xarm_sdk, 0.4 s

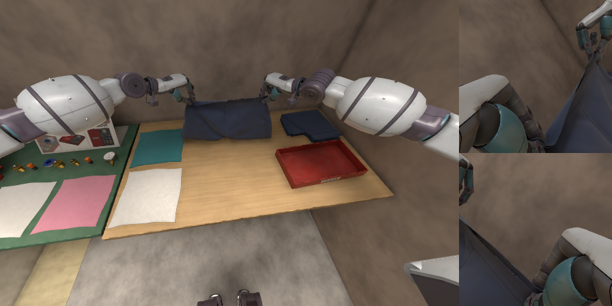R 798 -241 299, 43 24 -87, 77 42 49, 0, tips 21 46 154, 25 65 155, 9 56 79. L 824 90 298, 32 -37 -87, -55 68 -49, 0, tips 19 -45 154, 29 -62 155, 6 -62 155. Base. Camera 158 -9 695, 64 -7 -77, -12 -99 0
right.set_servo_cartesian([797.9, -240.9, 298.6, 150.8, -0.1, 118.8])
right.set_gripper_position(0)
right.move_thumb(21.2, 45.8, 153.8)
right.move_index(24.9, 65.1, 155.2)
right.move_middle(8.6, 55.8, 78.6)
left.set_servo_cartesian([824.2, 90.3, 298.1, -150.8, 0.8, -140.8])
left.set_gripper_position(0)
left.move_thumb(18.8, -45.0, 153.8)
left.move_index(29.2, -61.5, 154.5)
left.move_middle(6.4, -62.0, 155.3)
base.move(0.0, 0.0, 0.0)

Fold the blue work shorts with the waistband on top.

right.set_servo_cartesian([787.0, -241.6, 287.7, 151.6, -0.5, 119.7])
right.move_thumb(25.1, 78.7, 139.9)
right.move_index(31.6, 32.7, 139.7)
right.move_middle(8.7, 54.9, 79.4)
left.set_servo_cartesian([813.5, 93.2, 287.6, -151.9, 0.5, -141.2])
left.move_thumb(25.4, -78.5, 139.3)
left.move_index(28.5, -40.4, 144.2)
left.move_middle(6.9, -50.9, 149.0)
base.move(-0.1, -0.1, 0.0)
